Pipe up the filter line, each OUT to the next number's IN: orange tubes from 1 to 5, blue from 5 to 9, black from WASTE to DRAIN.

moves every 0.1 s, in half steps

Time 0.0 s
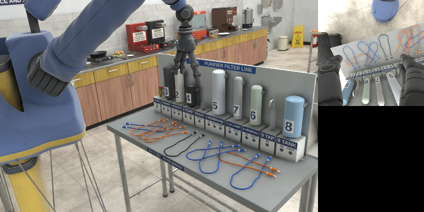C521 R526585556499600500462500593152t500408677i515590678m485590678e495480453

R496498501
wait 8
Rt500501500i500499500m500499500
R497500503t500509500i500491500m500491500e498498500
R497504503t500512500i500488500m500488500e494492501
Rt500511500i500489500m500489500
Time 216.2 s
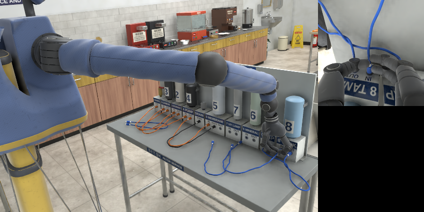C521 R629688543520598499436514575001t500485659i515506661m485511660e536559479

R509492512t500509495i500492496m500493497
R509492514t500510494i500492495m500493496
R512492518m500492496
Ri500492495
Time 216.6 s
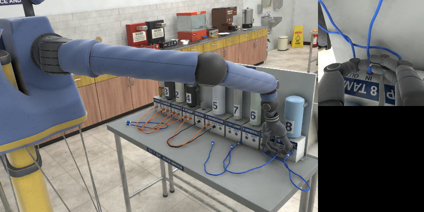C521 R629688543520598498436514575000t500486659i515505661m485512660e536560481

hold
hold
Rt500511494i500491495m500491495
R512490518t500512493i500490494m500489495
R512490520t500513492m500489494
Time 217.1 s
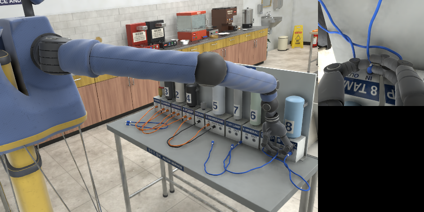C521 R630689543520598498436514575000t500486659i515505661m485512661e536560481

hold
R510488520
hold
hold
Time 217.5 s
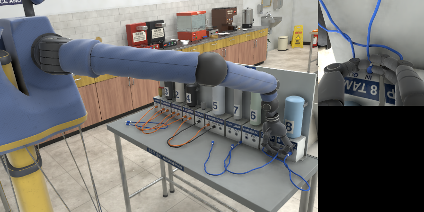C521 R630689544520598498436514575000t500486659i515505661m485512660e537560482

R503486512
R495486507t500508495i500496496m500494496
R495486505t500498498i500507498m500503498
R495484507t500492500i500515499m500509499
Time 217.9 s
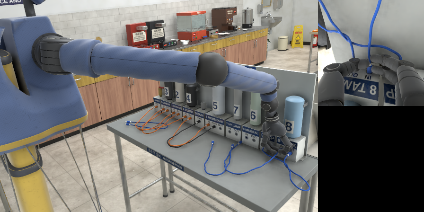C521 R630688544520598499436514575005t500484660i515509660m485512659e536559480

R495472505t500491501i500515500m500510501
R486464501500498500500t500493500e502484498
R462460504500494502500t500497499m500503501
R437464520501488506500t500500499i500501500
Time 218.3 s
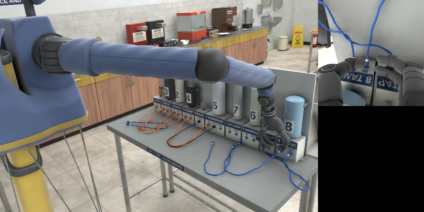C521 R624681546519598500433513573023t500476659i515522660m485521660e536555476

R417476542500480510500
R404490568499474515500
R398498579499470516500e508502529
R398500579497470517500e510500539
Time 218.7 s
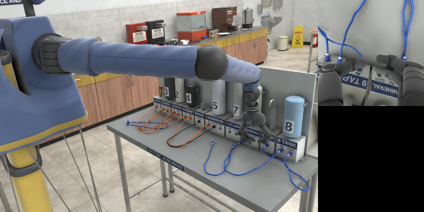C521 R604680560510600502419507558022t500477659i515522660m485521660e536553475

R403500574497472515500e511502543
R410504566499476513500e511504543
R423512553498480511500e508508539
R441516541498484509500e508518539
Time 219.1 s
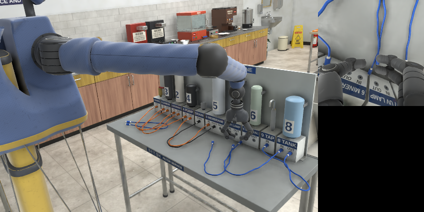C521 R586682573501600501410501543022t500477659i515522660m485521660e537553483

R461516529497488507500e505518532
R479512517499494504500e503510522
R489506506e500508510
hold
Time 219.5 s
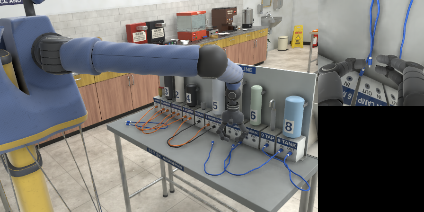C521 R582685576499600500408499540022t500477659i515522660m485521660e538555487

hold
hold
R490494510504498507500t500492500i500508500m500508500
R482492520507498515500t500485503i500516505m500517505
